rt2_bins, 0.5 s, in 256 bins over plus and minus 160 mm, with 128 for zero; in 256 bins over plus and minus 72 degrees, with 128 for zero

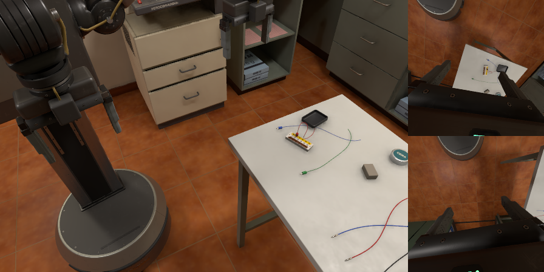R 480 77 317, 0 0 -100, 0 100 0, 110. L 383 516 302, 0 0 -100, 0 100 0, 110. Camera 899 96 672, -61 32 -72, 53 84 -7

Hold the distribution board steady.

0 128 128 118 128 128 128 0 128 128 117 128 128 128 0
